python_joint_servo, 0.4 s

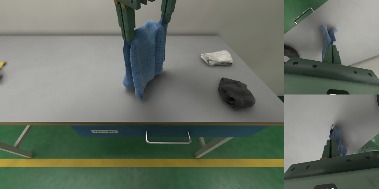R joints 141 11 -94 59 -115 121 50, 664 -71 367, 17 3 -99, -67 -73 -13, 3. L joints 146 16 -89 88 154 -120 71, 547 32 368, 17 -1 -99, 67 73 11, 2. Torso joints 100. Base. Head 0 50. Camera 266 0 485, 64 0 -77, 0 -100 0
right.servo_j([2.465, 0.185, -1.641, 1.024, -1.999, 2.117, 0.870])
right.gripper.move(0.003)
left.servo_j([2.549, 0.277, -1.562, 1.533, 2.680, -2.091, 1.247])
left.gripper.move(0.002)
torso.move(0.100)
base.move(0.000, 0.000, 0.000)
head.move(-0.001, 0.873)

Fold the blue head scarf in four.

right.servo_j([2.467, 0.253, -1.636, 1.068, -2.017, 2.135, 1.037])
right.gripper.move(0.000)
left.servo_j([2.495, 0.244, -1.516, 1.434, 2.663, -2.177, 1.040])
left.gripper.move(0.000)
